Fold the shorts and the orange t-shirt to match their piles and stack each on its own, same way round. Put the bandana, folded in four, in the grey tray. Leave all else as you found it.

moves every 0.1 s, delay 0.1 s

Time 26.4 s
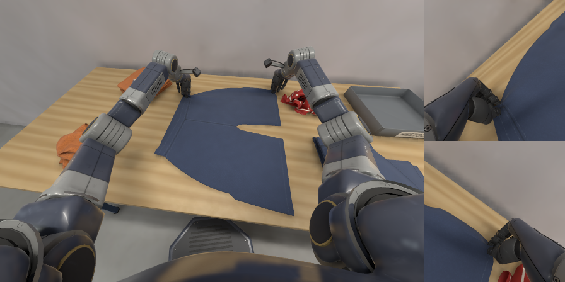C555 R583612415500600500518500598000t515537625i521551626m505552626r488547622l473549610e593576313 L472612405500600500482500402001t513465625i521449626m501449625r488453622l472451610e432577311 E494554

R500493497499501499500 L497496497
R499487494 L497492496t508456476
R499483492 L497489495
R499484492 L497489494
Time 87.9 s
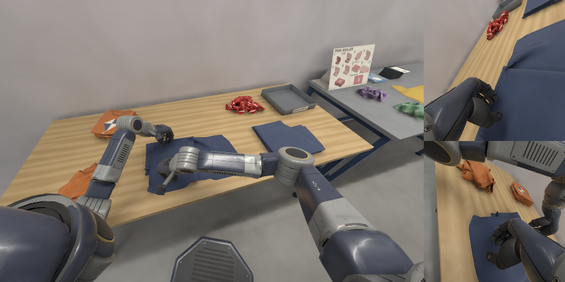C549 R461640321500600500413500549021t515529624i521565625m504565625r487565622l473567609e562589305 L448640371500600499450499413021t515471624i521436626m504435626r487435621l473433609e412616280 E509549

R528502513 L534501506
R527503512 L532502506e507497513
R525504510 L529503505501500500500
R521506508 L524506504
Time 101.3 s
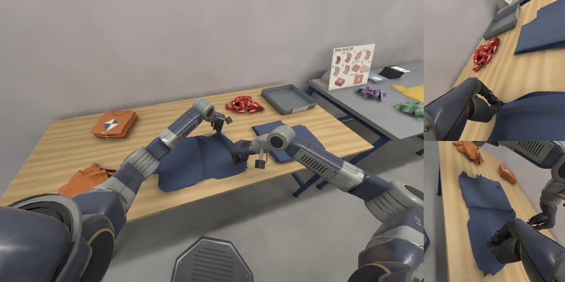C549 R532635338500600500413501549000t514548619i524549625m503548624r487551622l472553609e614588277 L512636390500600500450500413000t513457623i521452625m508450626r487453622l473451609e444601314 E509549

Rt497496501i501503501
Ri501503501
Rt497496500
hold
R500500499t497495501i501501501r500501500
R503500502t497488502i502506501m499509502r500507501l499507501
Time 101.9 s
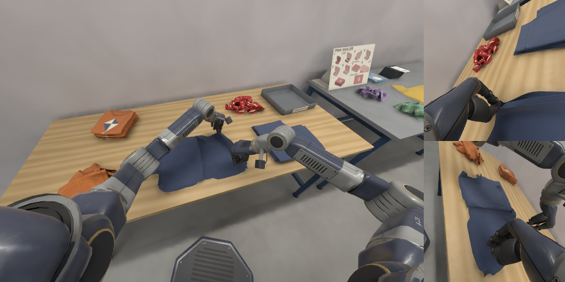C549 R532635338500600500413501549000t514547619i525552626m503549625r487551622l472553609e614588277 L512636390500600500450500413000t513457623i521452625m508450626r487453622l473451609e444601314 E509549

R505502505500499500500t497478503i501516503m499518502r500514501l499515501
R507504507500498500500t499476502i500520502m500520500r500516500l500518500
R508505508500497500500t501484501i498518500m500515499
R509506508500497500500t502493501i499510499m501507499r500509499l501508499
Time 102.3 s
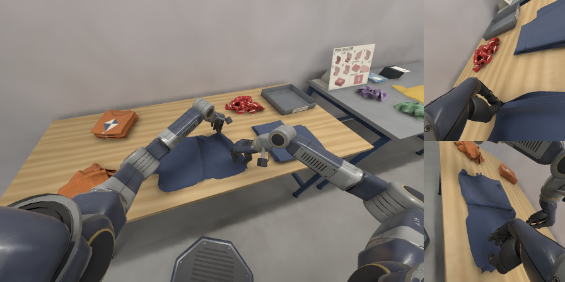C549 R534636341500600500412501547029t511524622i525567629m502568627r487566622l471570610e614588277 L512636390500600500450500413000t513457623i521452625m508450626r487453622l473451609e444601314 E509549

R507507507500497500500i498505498
R506508505501497500500t502500501i498501498m501500500
R505508503t501501501m501500500
R505509502500499500500t501501501
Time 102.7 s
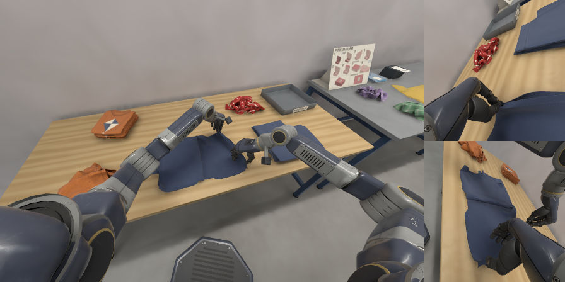C549 R538640344500600500410500543038t513520623i523573627m503572626r487573621l472575609e613590277 L512636390500600500450500413000t513457623i521452625m508450626r487453622l473451609e444601314 E509549

R503510500
R502511500t501501500
R502512500i499500499e498503500
R501510499t501501500i499499499
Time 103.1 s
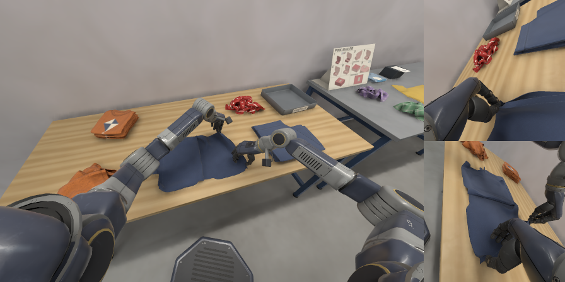C549 R539645345500600500409500542037t514521624i522573626m503572626r487573621l472575609e612592276 L512636390500600500450500413000t513457623i521452625m508450626r487453622l473451609e444601314 E509549

R500506499
R500503499
hold
hold
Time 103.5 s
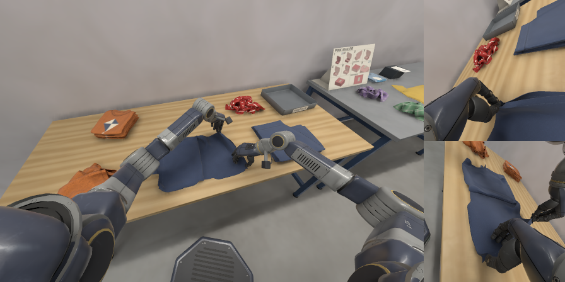C549 R539647345500600500409500542036t515522624i521572625m503572626r487573621l472575609e612593276 L512636390500600500450500413000t513457623i521452625m508450626r487453622l473451609e444601314 E509549

hold
R499500499
R499501499
R499502499
R500503499
R500503499
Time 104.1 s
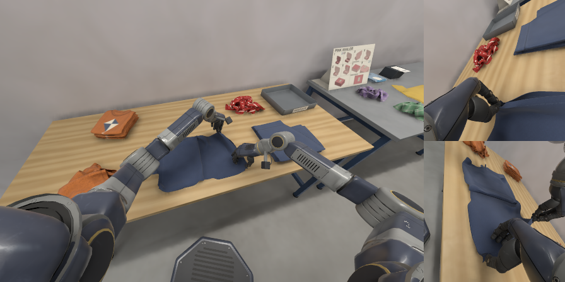C549 R539648345500600500409500542036t515522624i521572625m503572626r487573621l472575609e612594276 L512636390500600500450500413000t513457623i521452625m508450626r487453622l473451609e444601314 E509549

Rm501500499
hold
Rt501500501
R500502499
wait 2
R499502499t500505500i500496500m500496500r500495500l500494500
hold
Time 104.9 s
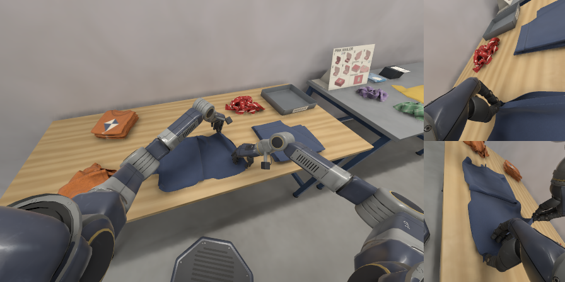C549 R539649345500600500409500542035t515522625i521572625m504572625r487573621l472575609e612594276 L512636390500600500450500413000t513457623i521452625m508450626r487453622l473451609e444601314 E509549

R498502500t500506499i500496500m500496500l501494500
R497502500t500506499i500495500m500496500r500496500l501495500
R497502500t500505500m500496500r500496500l500495500
R498501500i500495500m500496500r500496500l500496500
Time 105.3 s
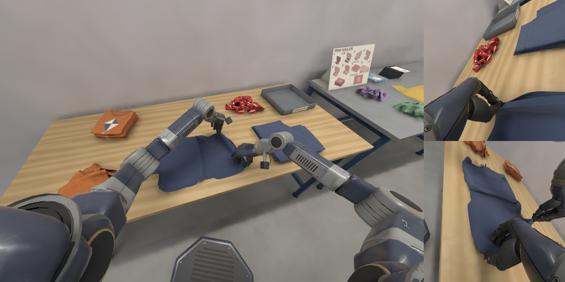C549 R539649345500600500409500542025t515527624i521567625m504567625r487567621l473567609e611594276 L512636390500600500450500413000t513457623i521452625m508450626r487453622l473451609e444601314 E509549

R498502500t500503500i500495500m500496500r500496500l500496500
R498502500t500505500i500495500m500496500r500496500l500495500
R498501499i500495500m500496501r500495500
R497502500t500505500i500494500m500496500r500495500l500495500
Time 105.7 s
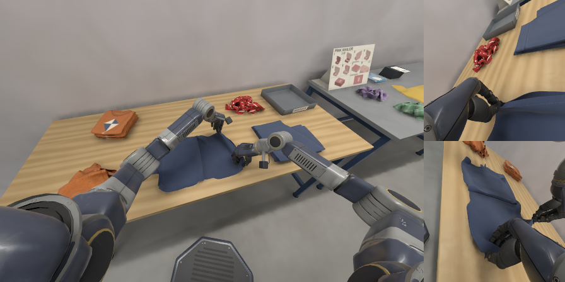C549 R538649346500600500409500542017t515530624i521562626m504562625r487562621l472561609e611594277 L512636390500600500450500413000t513457623i521452625m508450626r487453622l473451609e444601314 E509549

R497502500t500505500i500494500m500495500r500495500l500495500
R498502499t500506500i500494500m500495500r500495500l500495500
R498502499t501506499i500493499m500495500r500495500l500495500
R497502500t501507500i500493499m500495500r500495500l500495500
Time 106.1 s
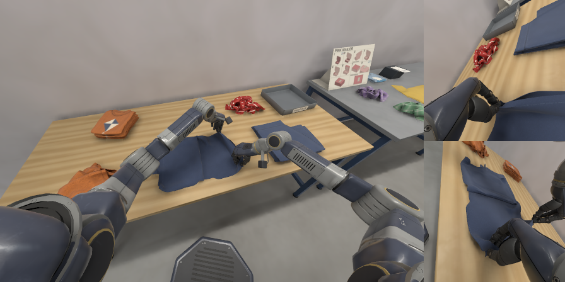C549 R537649346500600500409500542006t514535625i521556626m504557625r487556622l472555609e610594278 L512636390500600500450500413000t513457623i521452625m508450626r487453622l473451609e444601314 E509549

Rt501507500i499493499m500495500r500494500l500495500
Rt500502499i499494498m500495499r501494500
R499502499m500494499
Rt501517495i499492497m500496498
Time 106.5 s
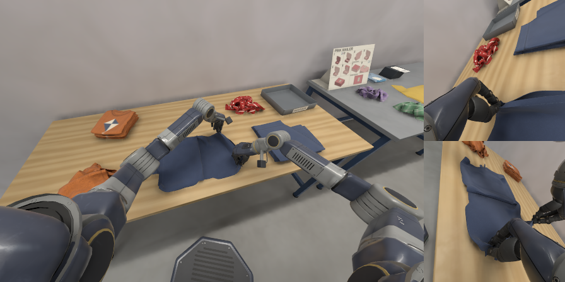C549 R536648347500600500409500542001t514536626i521551626m504552626r487551623l472549609e610594278 L512636390500600500450500413000t513457623i521452625m508450626r487453622l473451609e444601314 E509549

Rt504534487i498486494m500494496r500497499
Rt506547476i498479489m501490493
Rt506548473i495477488m501488493
Ri494479489r502492496
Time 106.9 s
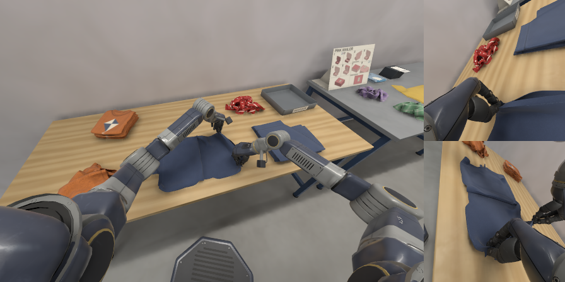C549 R536648347500600500409500542000t515536626i525548625m505552626r487550623l472549609e610594278 L512636390500600500450500413000t513457623i521452625m508449626r487453622l473451609e444601314 E509549

Rt507546474i496476488
hold
R500501498
R500497498
R498492498
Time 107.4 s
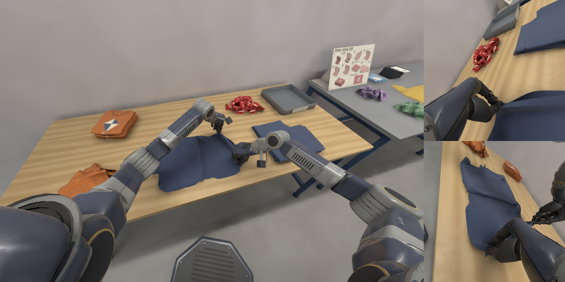C549 R536648346500600500409500542000t514537626i521550625m505552626r487548622l472549609e610594278 L512636390500600500450500413000t512456623i521452625m508449626r487453622l473451609e444601314 E509549

R496486498
R494483497500500500500
R493482496
R491483495
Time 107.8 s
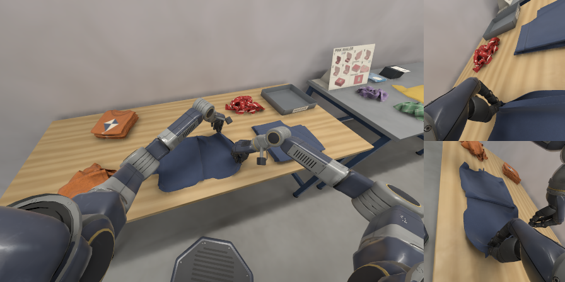C549 R534643346500600500409500542000t514537626i521550625m505552626r488544620l472549609e610592279 L512636390500600500450500413000t512456623i521452625m508449626r487453622l473451609e444601314 E509549

R489484495
R489485495e499491507
R490489495
R493493496
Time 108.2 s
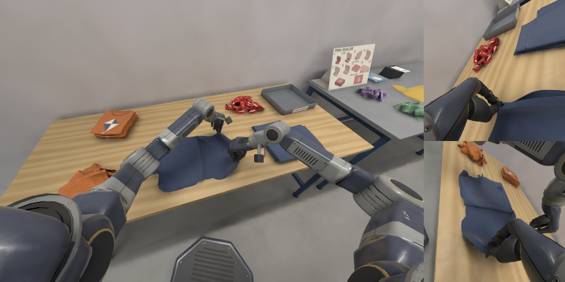C549 R530636344500600500409500542000t514537626i521550626m505552626r488543620l472549609e610589281 L512636390500600500450500413000t512456623i521452625m508449626r487453622l473451609e444601314 E509549

R497496498
R499498499
hold
hold
R496495496 L497494498
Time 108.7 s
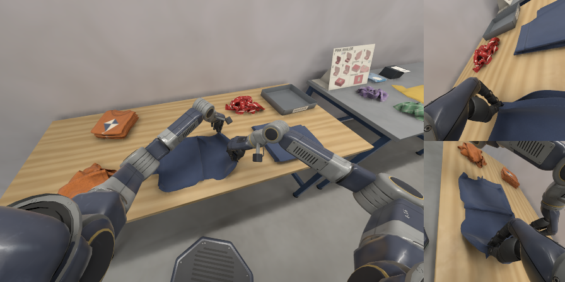C549 R529635343500600500409500542000t514537626i521550626m505552626r489543620l472549609e610588282 L512636390500600500450500413000t512456623i521452625m508449626r487453622l473451609e444601314 E509549

R493488492 L493488497
R489482488500501500500 L489481497
R485478486 L486477496
R482477485500501500500e498487509 L484476495
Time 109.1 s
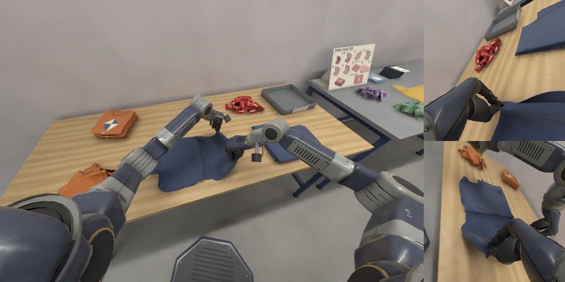C549 R526631341500600500409500542000t514537626i521550626m505552626r488543620l472549609e610586283 L510631389500600500450500413000t512456623i521452625m508449626r487453622l473451609e442601314 E509549

R481478485500501500500e497486510 L482477495e487492502
R480480486 L481478496
R479481487500501500500 L480478496
R478481489 L479478495
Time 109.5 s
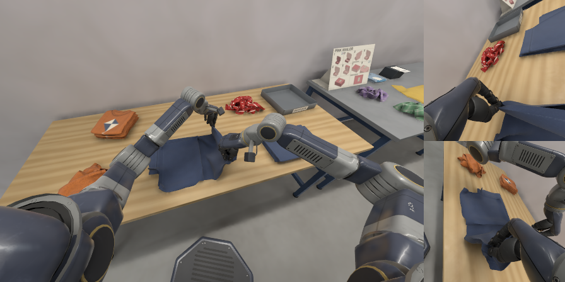C549 R518621335500600500410500544000t514537625i521550626m505552626r488543620l472549609e609581287 L503621387500600500450500413000t512456623i521452625m508449626r487453622l473451609e437598314 E509549

R476481489499501500500 L477478495
R474482488499502500500 L475478496
R473483488e484486517 L473478495
R473486488500502500500 L472481495
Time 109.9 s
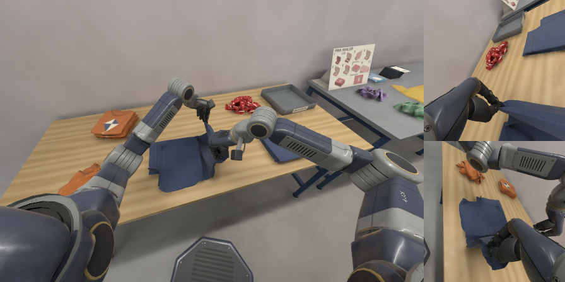C549 R508613331500600500411500546000t514537625i521550626m505553626r488544620l472549609e603576294 L494612385500600500450500413000t512456622i521453625m508449626r487453622l473451609e431597313 E509549

R473490489 L472486495
R474497489499501500500 L472494495
R475503490499501500500 L473502495e484504490
R476510490 L473510496m497514492
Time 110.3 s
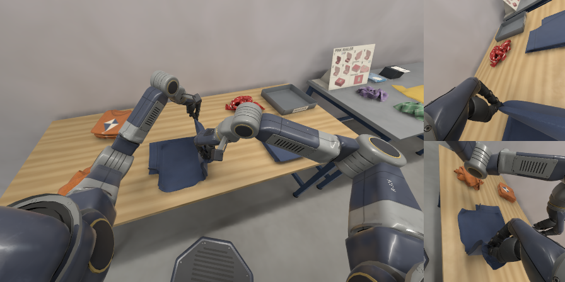C549 R496609328500600501412500547000t514538625i521550626m505553626r488544620l472549609e595571300 L482607382500600500450500413000t512455622i521453625m508448627r487453622l473451609e425597311 E509549

R476515490 L473515496
R477519490499501500500e482507507 L473519495t509467480
R477521490e481506507 L474521495
R478522490 L474521496
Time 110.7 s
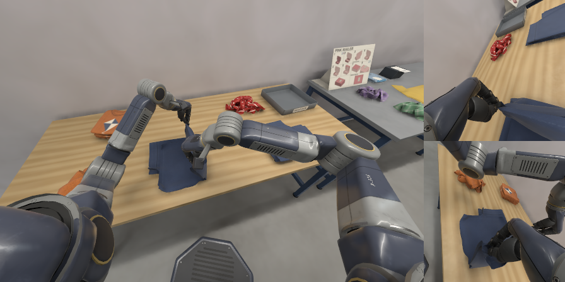C549 R486614325500600500412500548000t514538625i521550626m505553626r488545621l472549609e586573304 L471613379501600500450500413000t511454622i521453625m504449626r487453622l473451609e419602303 E509549

R478522491500501500500 L475521496
R479522491 L475520496
R479521490 L476520496
R479521490 L476520496
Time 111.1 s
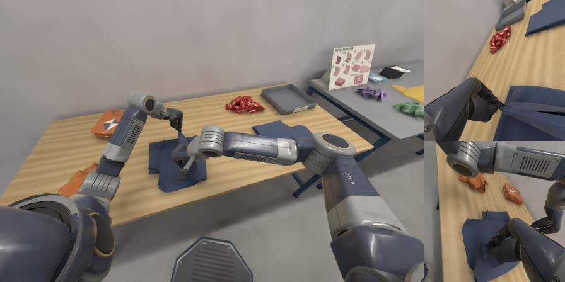C549 R476623323500600501413500549000t514537625i521550626m505553626r488545621l472549609e577577307 L461622377501600499450500413000t511454622i521453625m503449626r487453622l473451609e416608295 E509549

R480522491 L476520496
R481522491e481510500 L477521496
R481522491e481509500 L478521496
R481524490e481511499 L478522496
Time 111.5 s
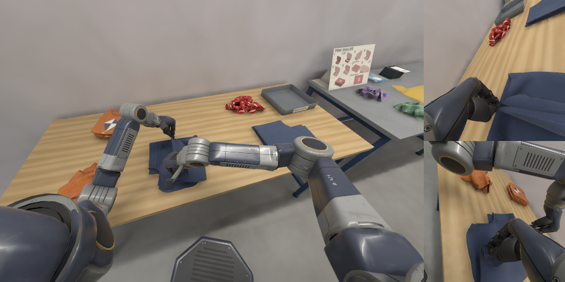C549 R467632321500600501413500549000t514537625i521550626m505553626r488545621l472549609e569581307 L451632375501600499450500413000t511454622i521453625m503449626r487453622l473451609e415613287 E509549

R482523491e481512498 L479522497
R486519492e485511497 L483517498
R490515493e489507498 L487512499
R496509494 L493506500
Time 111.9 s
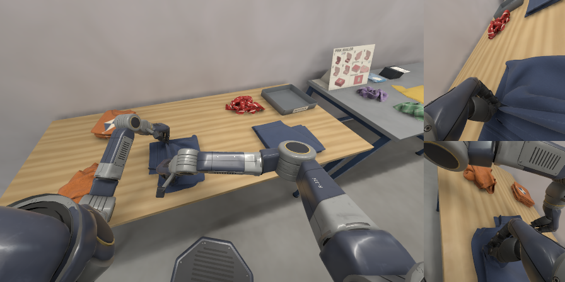C549 R459641319500600501413500549000t513537625i521550626m505553626r488545621l472549609e561585307 L443641373501600499450500413000t511454622i521453625m503449626r487453622l473451609e415617281 E509549

hold
L499499501
hold
hold
R500502495t507544475i497477488m500487493r501498498l500501500 L499500501t509469482i497520489m502513492r500499500
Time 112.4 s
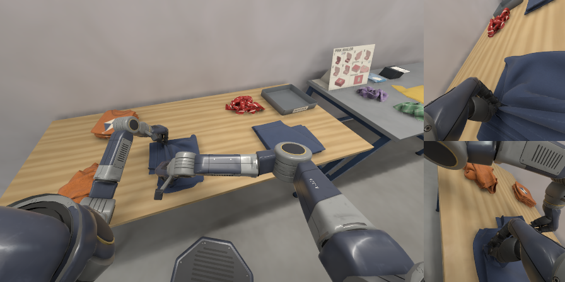C549 R458643319500600501413500549000t513537625i521550626m505553626r488545621l472549609e559586307 L441642372500600499450500413000t511454622i521453625m503449626r487453622l473451609e415618280 E509549

R499503495t505530486i498488494m500494496r500504500l499506501 L498500500t507482491i499508495m501504496r500494500l499494501
Rt503506496i500504499m499505498r500510500l499512501 L498500500t505504500i500491501m502493498r500488500l499488501
R500503496t502492499i500512500m500510499r500513501l501513500 L499500500t505517503i500489500m502487500r500485501l499486500
R500503497t503488500i502515500m500509500r500516500l501510500 L499501499t506520504i499482501r501491499l500491499
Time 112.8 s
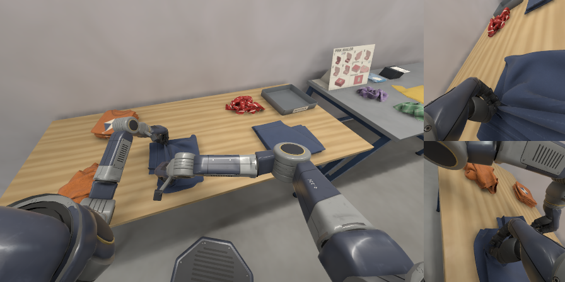C549 R457643318500600500413500549002t513540623i520555626m504558625r488552621l471558610e559586307 L441643372500600500450500413000t510455621i522449625m504444625r487445622l472442610e415618280 E509549

R500502499t502486501i501511499m500507500r500513500l501506499 Lt504516503i499485501m500493501r500493500l501494499
R499501500t500494500i500503499m500502500r499506500l500504500 L500501498t501505501i499493501l501496500
R499501500t500499500i500499500 L500501498t499500500
R500501499t500504500i500501500m500501500r500498501l500499500 Li500502500r500499500l500498500
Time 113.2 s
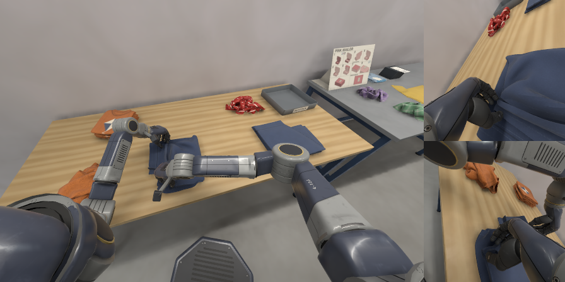C549 R456644318500600500413500549024t515527624i521566625m504566625r487566621l472566609e558587307 L440643372500600500450500413024t516473625i521434626m504435626r487435622l472434609e415618279 E509549

Rt501511498i500498499m500499499r500496500
Rt501518495i499494498m500496499 Lt500499500
Rt501520494i499491498m500495499l500499500
Rt501512496i500494499
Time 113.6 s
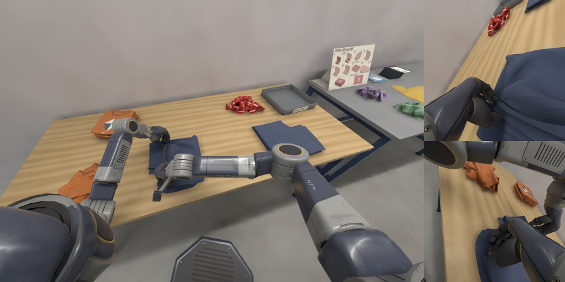C549 R456645318500600500413500549006t516541621i521562624m504563624r487563621l472565609e558587307 L440644372500600500450500413021t515472625i521435626m504435626r487435622l472433609e415618279 E509549

Rt500503500i500498500r500498500l500498500
R502499499t500498501i500499500m500499500r500497500l500497500
Rt499496502i500500501
R502500499t499494502i500501501m500500501r500498500l500498500
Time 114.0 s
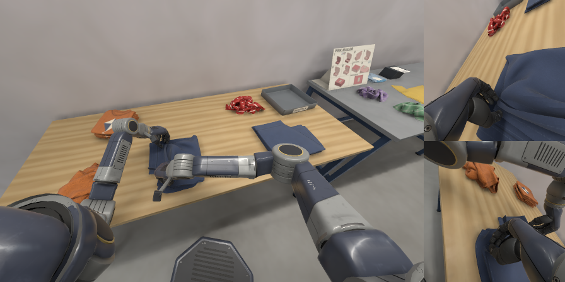C549 R457645318500600500413500549001t516545621i521560624m504561624r487560621l472562609e558587306 L440644372500600500450500413021t515471625i521435626m504435626r487435622l472433609e415618279 E509549

Rt499494502 L501499499
Rr500498500l500498500
Rt500497501i500501500
Rt500498501
Rt500498501i500501500
hold
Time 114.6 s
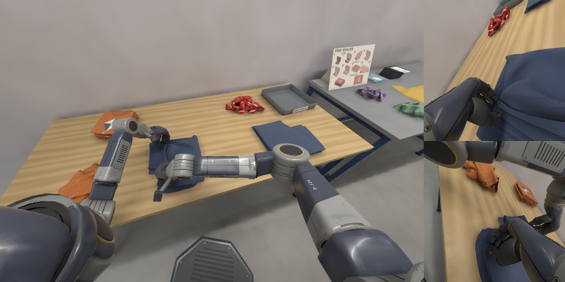C549 R457645318500600500413500549010t515537624i521562625m504561625r487558621l472559609e559587306 L440644372500600500450500413021t515471625i521435626m504435626r487435622l472433609e415618279 E509549

R501493499t500499500 L502494499
R502485501 L504486498
R506479504t500499500 L508481498e494493506
R510478506t500493501i500502501m500503501r500508500l500508500 L512480499
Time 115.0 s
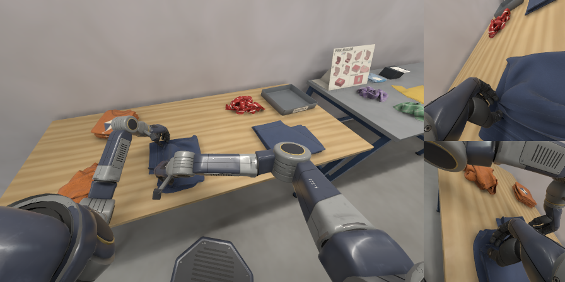C549 R457641318500600500413500549011t515536624i521562625m504561625r487558621l472559609e559586307 L441640372500600500451500413021t515471625i521435626m504435626r487435622l472433609e415618280 E509549

R513483507 L517485500
R516492508m500503500 L521493501
R522499509t500498500e521499498 L525499502
R526502510e525499497 L529501503
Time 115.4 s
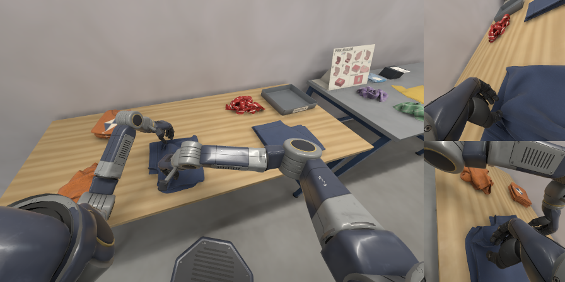C549 R463635322500600500413500549020t515530625i521564626m504565625r487565621l472567609e564583308 L449635373500600500450500413021t515471625i521435626m504435626r487435622l472433609e414616283 E509549

R531503511e528501495 L534502504
R534504511e531503492 L538504505
R533505510e529502491 L536505505
R527506508e523502492 L529505504
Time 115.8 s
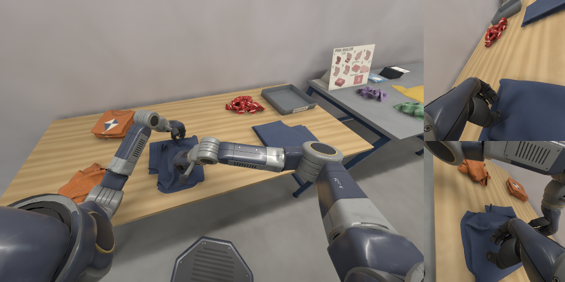C549 R477637327500600500413500549021t515529624i521564626m504565625r487565621l472567609e576583305 L463637375500600500450500413021t515471625i521435626m504435626r487435622l472433609e418616288 E509549

R517504505e514501495 L518503502
L508500500
R501499499500500500500
hold
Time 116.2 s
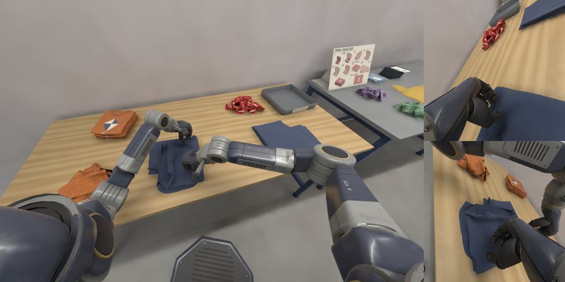C549 R482638329500600500413500549021t515529624i521564626m504565625r487565621l472567609e583584303 L470638376500600500450500413021t515471625i521435626m504435626r487435622l472433609e421615291 E509549

hold
hold
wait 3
R498503498 L498502498
R495506498 L495505497
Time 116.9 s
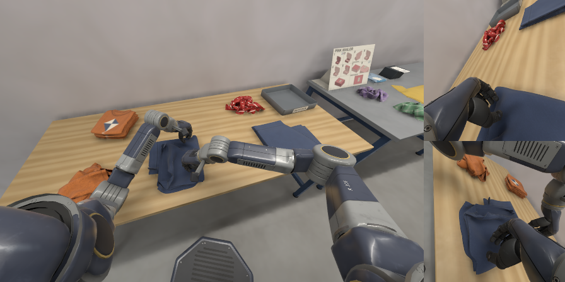C549 R482639329500600500413500549021t515529624i521564626m504565625r487565621l472567609e583584303 L470638376500600500450500413021t515471625i521435626m504435626r487435622l472433609e421615291 E509549

R492510497 L491508496
R489511495 L489509495
R488510495 L487508495
R487507495 L486506495
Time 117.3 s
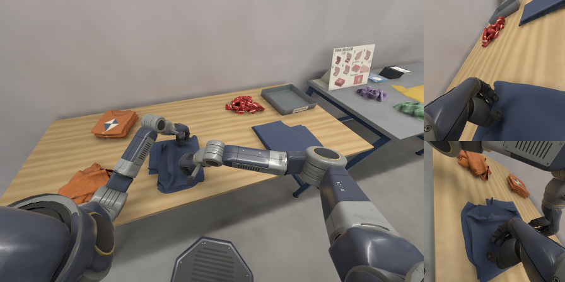C549 R478643328500600500413500549021t515529624i521564626m504565625r487565621l472567609e579586303 L466642375500600500450500413021t515471625i521435626m504435626r487435622l472433609e421617287 E509549

R486505495 L486504495
R485503493 L485503495
R485502493e486501503 L484502494
R484501493e485499504 L484501494
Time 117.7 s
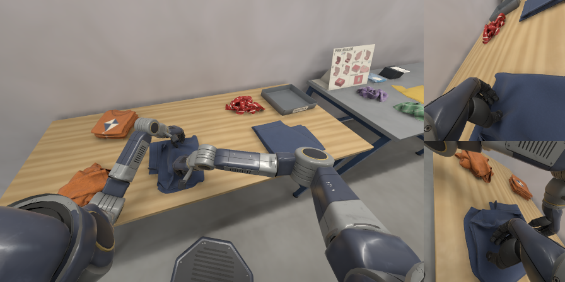C549 R472645326500600500413500549021t515529624i521564626m504565625r487565621l472567609e574588304 L459644373500600500450500413021t515471625i521435626m504435626r487435622l472433609e420619283 E509549

R484500493e485499503 L484501494
R485500493e485500502 L484500495
R485500492 L484500495
R485500492 L484500494500499501500
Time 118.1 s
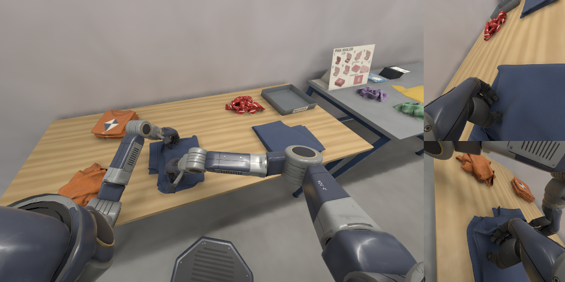C549 R465646324500600500413500549021t515529624i521564626m504565625r487565621l472567609e567588305 L452645371500600500450500413021t515471625i521435626m504435626r487435622l472433609e418620280 E509549

R485500492 L484500494
R485499491 L484500494500500500500
R485499491 L485500494e494499494
R485500492 L484500495
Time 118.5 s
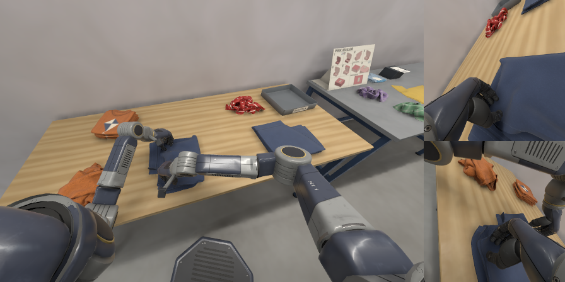C549 R458646320500600500413500549021t515529624i521564626m504565625r487565621l472567609e560589306 L444645369500600500451500413021t515471625i521435626m504435626r487435622l472433609e417621276 E509549

R485500492 L484499495
R485499492 L485499494
R485499492 L485499494
R485499492e484497500 L485499494
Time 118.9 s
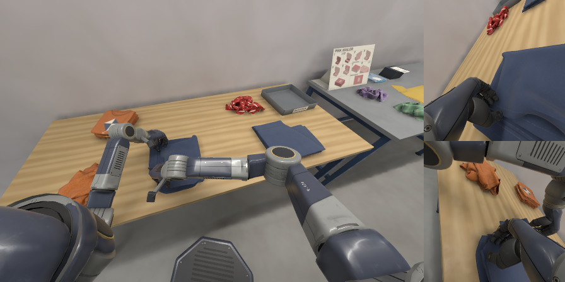C549 R451646317500600500413500549021t515529624i521564626m504565625r487565621l472567609e554589306 L437645367500600500451500413021t515471625i521435626m504435626r487435622l472433609e416621274 E509549

R485497493e485495500 L485498493
R486495493e486495500 L486496493
R489495494 L489495493
R493496495 L493496494
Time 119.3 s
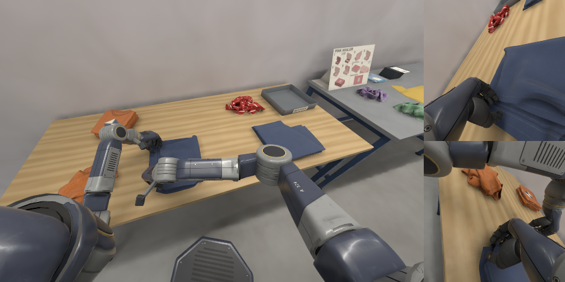C549 R444645314500600500413500549021t515529624i521564626m504565625r487565621l472567609e547587306 L431645364500600500451500413021t515471625i521435626m504435626r487435622l472433609e414621271 E509549

R497497498 L497497496
hold
hold
hold
R505493499500501500500 L500498496500498500500
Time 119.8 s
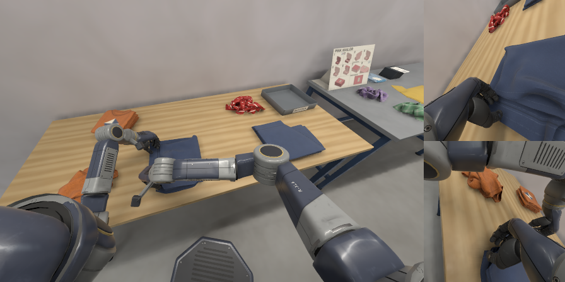C549 R443644314500600500413500549021t515529624i521564626m504565625r487565621l472567609e545587305 L429644363500600500451500413021t515471625i521435626m504435626r487435622l472433609e414621270 E509549

R510486500500503500500 L499495493500495500500
R517479501500504500500 L499493490500493500500
R522476501500505500500 L499493488500491501500
R525477501500505500500 L500495488500491501500
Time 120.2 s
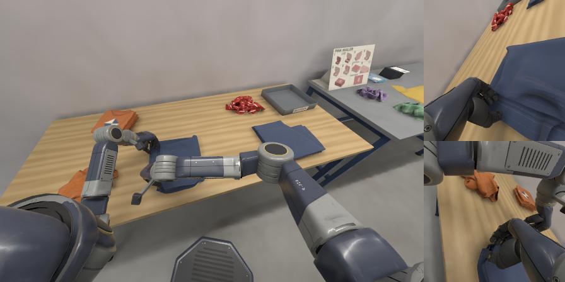C549 R447639314500600500415500552021t515529624i521564626m504565625r487566621l472567609e549585307 L429642361500600500457500410021t515471625i521435626m504435626r487435622l472433609e415622268 E509549

R526480501500506500500e521492504 L501497489500491500500
R527483501500508500500e521492503 L501498490500493500500
R528486500500509500500e521495501 L502499491500495500500
R530487500500509500500e522497500 L503500492500495500500
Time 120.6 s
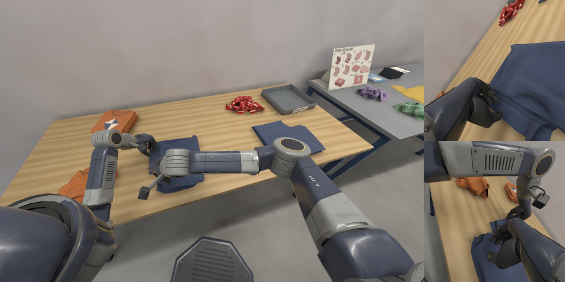C549 R458630315499600500420500560021t515529624i521564626m504565625r487566621l472567609e558582308 L428641357500600500468500405021t515471625i521435626m504435626r487435622l472433609e418625264 E509549

R532487499500509499500e522498499 L502500492500495500500
R533488498500510499500e523498498 L502501493500495500500
R533490497500510500500e524498497 L502503493500495500500
R535493496500509500500e526499495 L502505494500495500500
